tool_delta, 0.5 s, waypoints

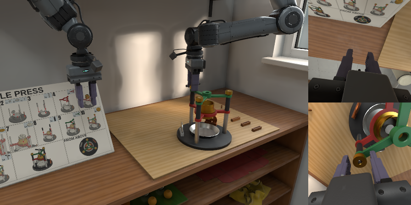R 164 296 966, 0 100 0, 13 0 -99, 44. L -218 267 709, 0 100 0, 86 0 51, 30. Base. Camera 505, 0 36 93, 100 1 0

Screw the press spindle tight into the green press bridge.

R502495475500500463500 L500500500 B500500500
